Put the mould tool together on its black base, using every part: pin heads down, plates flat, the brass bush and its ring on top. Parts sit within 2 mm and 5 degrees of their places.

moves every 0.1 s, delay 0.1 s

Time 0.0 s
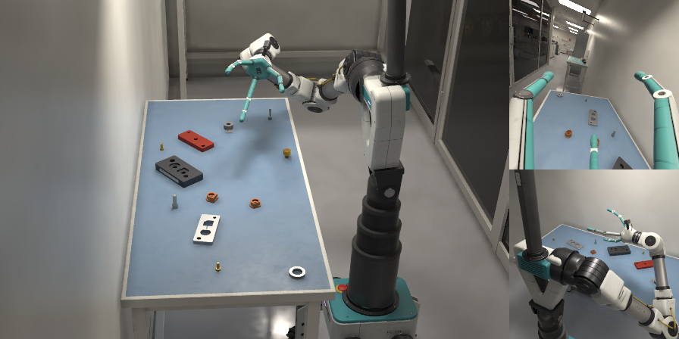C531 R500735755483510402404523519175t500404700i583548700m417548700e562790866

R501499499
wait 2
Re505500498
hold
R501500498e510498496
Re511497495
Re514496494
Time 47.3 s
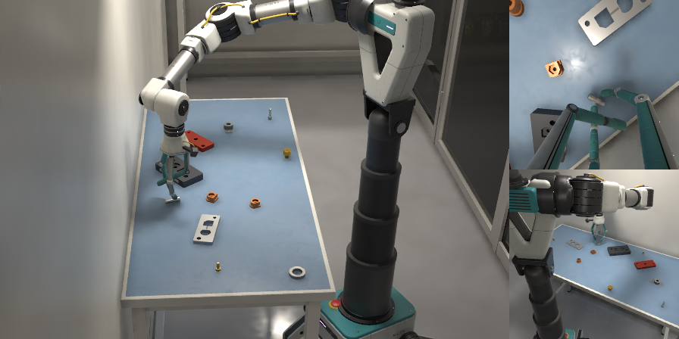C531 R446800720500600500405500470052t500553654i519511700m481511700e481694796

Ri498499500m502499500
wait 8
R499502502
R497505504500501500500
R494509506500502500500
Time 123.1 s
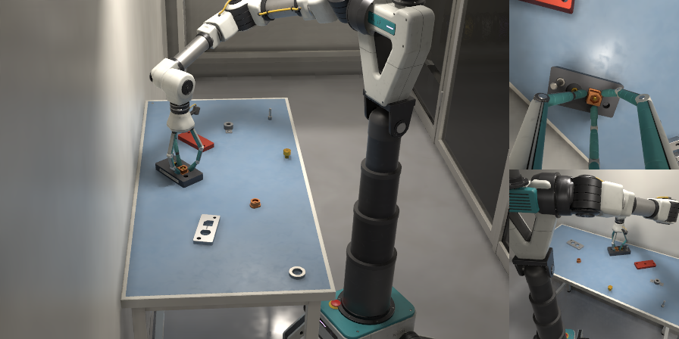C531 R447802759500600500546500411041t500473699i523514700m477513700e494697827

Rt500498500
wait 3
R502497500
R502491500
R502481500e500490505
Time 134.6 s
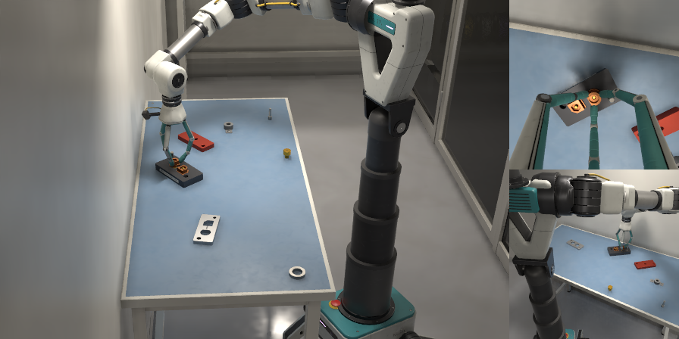C531 R440800767500600500530500595024t500481699i516509699m485509699e492686827

R502504500
Ri488491495m514492495
hold
hold
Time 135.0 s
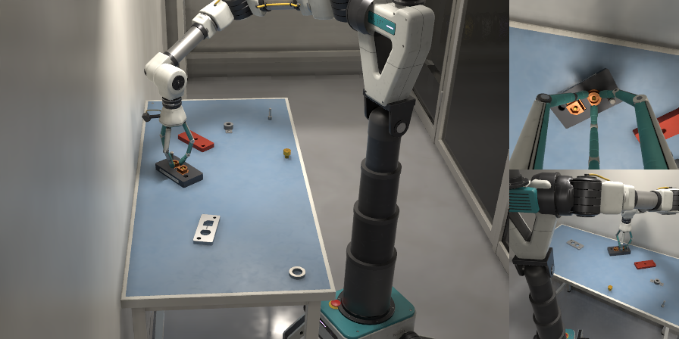C531 R440802767500600500530500595024t500481699i516509699m485509699e492687827

hold
Rt500505499i494496498m507496498
Rt500501500i499500500m499500500
Rt500499500i501501500
Rt500498500i501501500m499501500
Rt500498500i501501500m499501500
Rt500498500i502501500m498501500
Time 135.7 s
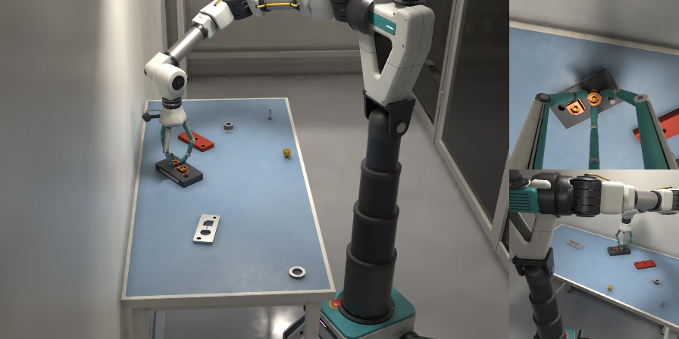C531 R440802767500600500530500595029t500478699i518510699m483510700e492687827

Rt500497500i503502500m496502500
Rm496502500
Ri502501500
Rt500499500
R501498499
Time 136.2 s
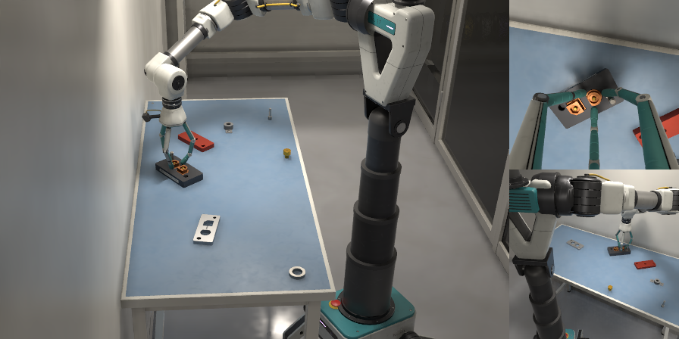C531 R440802767500600500530500595037t500475699i521512699m479513700e492687827

R501497499
R501491499
R502482499
R504470504500500502500
R507461512500500505500
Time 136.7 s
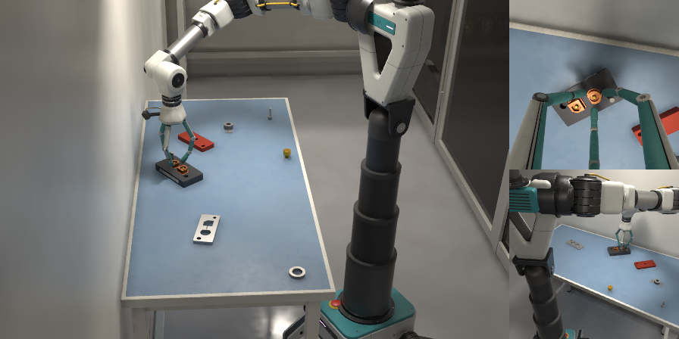C531 R440796767499600500530500595037t500475699i521512699m479513700e492685829

R512461526500500510500
R519468542501500515500
R525478554502500519500
R530486560504500521500
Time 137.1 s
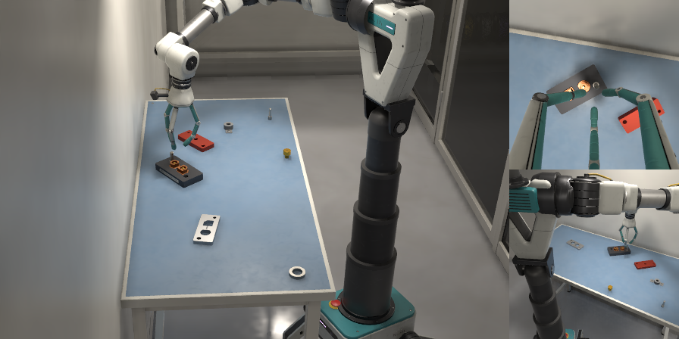C531 R443786779484599501529504596037t500475699i522512699m479513700e504678844

R532491559506500521500
R534494558508501520500
R535495557509501517500
R536496556509501513500
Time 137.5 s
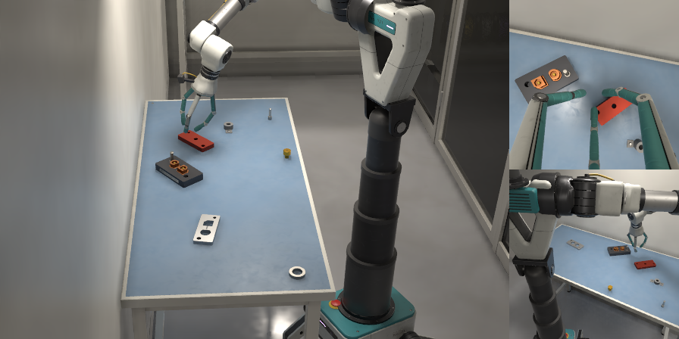C531 R452784800462592508529504596037t500475699i522512699m479513700e522672859

R537497555509502508500
R538498554509502503500e543486521
R540499553508502499500
R542499552508502496500
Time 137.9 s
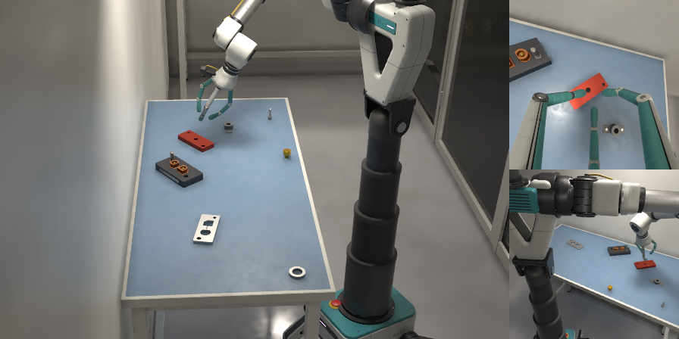C531 R464783819456588518531496595037t500475699i522512699m479513700e537667867

R545500550507502495500
R547500548506502494500
R548501546504502491500e540479508
R550501545500502486500e541476506
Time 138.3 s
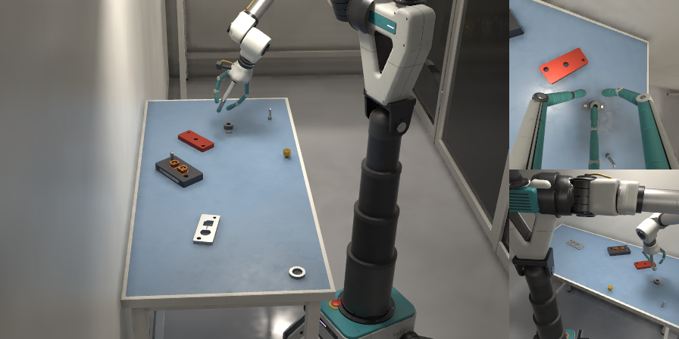C531 R480784836462589525532487594037t500475699i522512699m479513700e550660871

R551501543496502483500
R552501540492501481500
R553503537489501482500e527469497
R555505534487500483500e524473496
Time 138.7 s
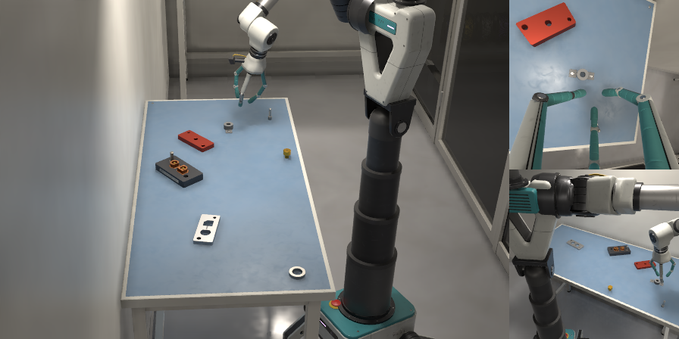C531 R498785850482597519531487594037t500475699i522512699m479513700e563650871

R553508530487501485500e524482498
R551511525487500488500
R542515518489500492500
R530518511492500494500
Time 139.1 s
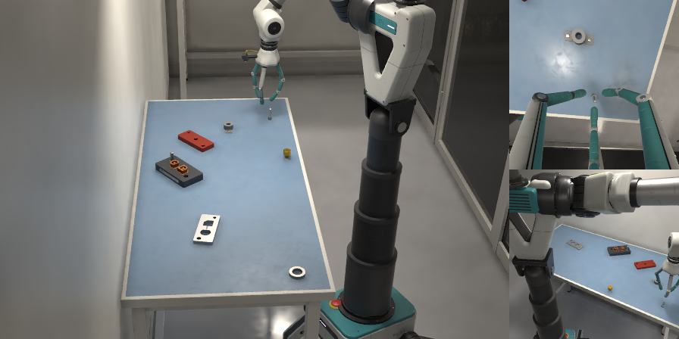C531 R516789859497600505530496595037t500475699i522512699m478513700e570645870

R517516505495500497500
R508510501
hold
hold
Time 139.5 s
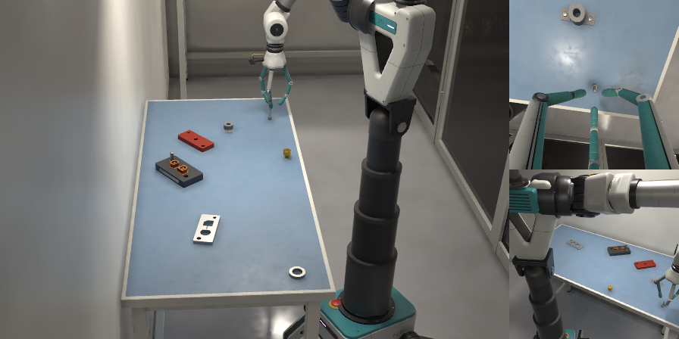C531 R521794860500600500530500595037t500475699i522512699m479513700e571646871

hold
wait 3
R500499497
R499499496
hold
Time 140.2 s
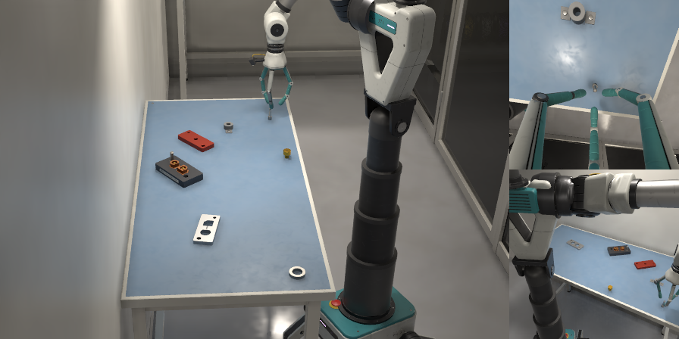C531 R521794860500600500530500595037t500475699i522512699m479513700e571647871

hold
hold
R496502499t500502500i498499500m503498499
R493506499500500499500t500504500i496498500m505497499
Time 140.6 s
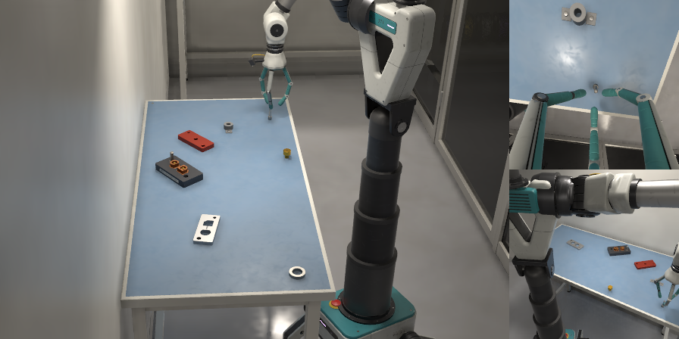C531 R521794860500600500530500595036t500475699i521512699m479512700e570647871

R492512499t500504500i496498500
R494516499t500504500i496498500m504498500
R497516499t500504500i496498500
R499513499t500502500i497498499m502499500
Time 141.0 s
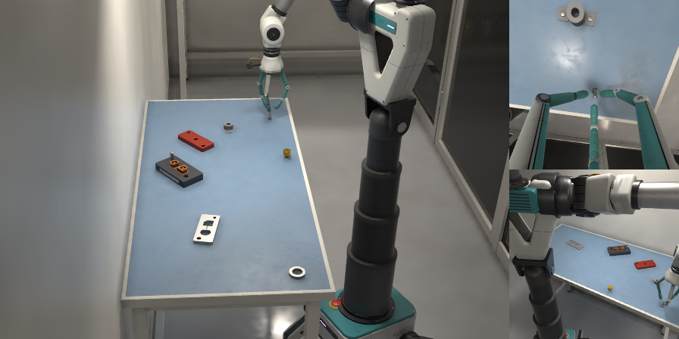C531 R518799860501600500530500595024t500481699i516509699m485509699e565650871

Rt500506498i492495497m508495497
Rt500501500i499499500m501499500
R500500499t500503499i496498499m504498499
Rt500498501i504502502m496502502
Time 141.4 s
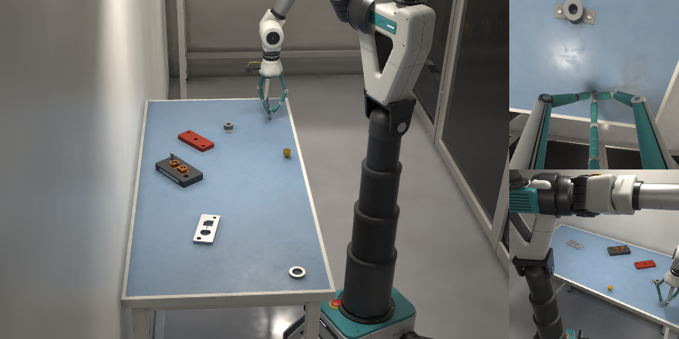C531 R518801860501600500530500595016t500484698i512507698m488507698e564651871

hold
hold
Rt500503500i496498500m504498500
Rm504498500
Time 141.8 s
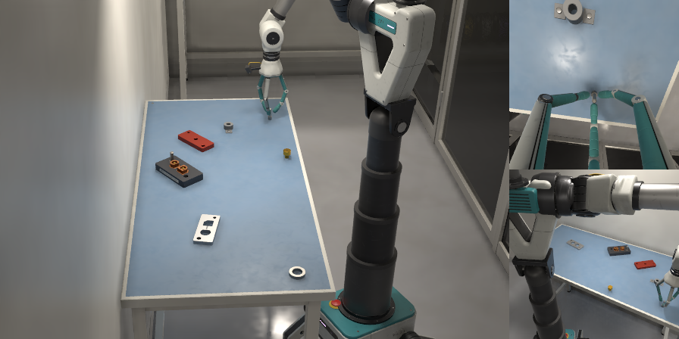C531 R518801860501600500530500595019t500484699i514508700m487508699e564652871

Rt500504500m504498500
Rt500503500i496498500m504498500
Rt500503500i496498500m504498500
Rt500504500i496498500m504498500
